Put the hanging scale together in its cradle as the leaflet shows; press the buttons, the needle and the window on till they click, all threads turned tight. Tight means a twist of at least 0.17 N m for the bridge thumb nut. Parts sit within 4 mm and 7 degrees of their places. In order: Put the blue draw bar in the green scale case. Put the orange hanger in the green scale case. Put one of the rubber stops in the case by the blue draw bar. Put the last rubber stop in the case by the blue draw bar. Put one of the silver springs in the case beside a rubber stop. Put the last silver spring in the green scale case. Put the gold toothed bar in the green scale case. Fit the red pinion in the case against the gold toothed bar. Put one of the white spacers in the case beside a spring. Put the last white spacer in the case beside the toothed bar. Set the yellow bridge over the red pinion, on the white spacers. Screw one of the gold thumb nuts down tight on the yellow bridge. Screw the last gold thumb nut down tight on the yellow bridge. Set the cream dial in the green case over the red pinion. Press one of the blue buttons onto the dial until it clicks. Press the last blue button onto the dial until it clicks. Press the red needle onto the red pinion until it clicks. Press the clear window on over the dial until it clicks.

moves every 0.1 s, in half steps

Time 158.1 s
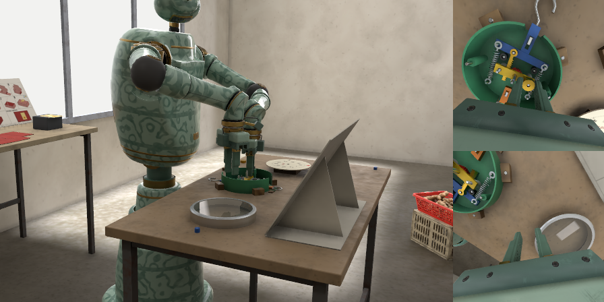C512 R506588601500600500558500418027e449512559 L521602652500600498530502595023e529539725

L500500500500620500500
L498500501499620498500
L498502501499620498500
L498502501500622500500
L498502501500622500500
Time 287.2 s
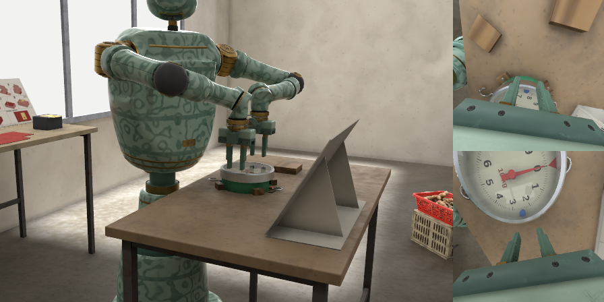C512 R509588622500600500591500459034e462516568 L529588671500600499591499460034e565528734

R498448501 L500482500
R500470500
hold
hold
R498500501
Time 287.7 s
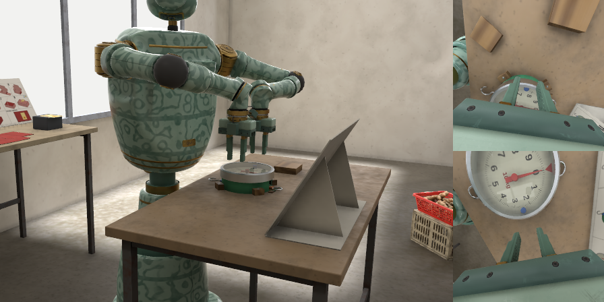C512 R509582622500600500591500459034e463511568 L529587671500600500591500460034e565526734

hold
hold
hold
hold
hold
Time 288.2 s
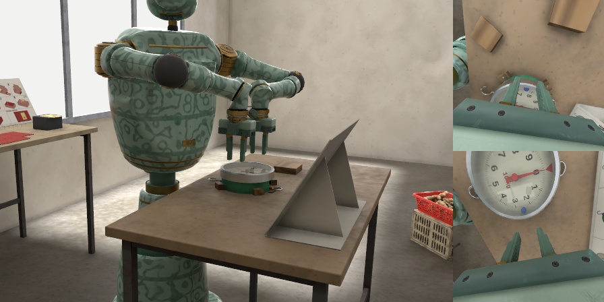C512 R509582622500600500591500459034e463511568 L529587671500600500591500460034e565526734

done
